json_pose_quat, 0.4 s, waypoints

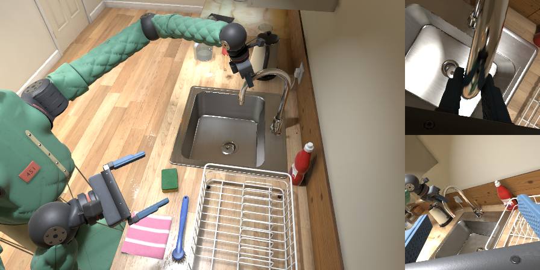R 649 -141 605, 74 67 -7, 60 -70 -37, 110. L 861 405 481, 36 12 -92, 31 -95 0, 23. Camera 819 -440 1130, -11 64 -76, 99 16 -1
{"right": {"position": [0.649, -0.141, 0.605], "rotation": [0.362, -0.721, -0.128, -0.577], "gripper": 0.110}, "left": {"position": [0.861, 0.405, 0.481], "rotation": [0.030, -0.969, -0.155, -0.192], "gripper": 0.023}}

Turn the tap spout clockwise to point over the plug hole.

{"right": {"rotation": [0.362, -0.721, -0.127, -0.577]}, "left": {"position": [0.854, 0.449, 0.480], "rotation": [0.004, -0.981, -0.028, -0.193], "gripper": 0.000}}
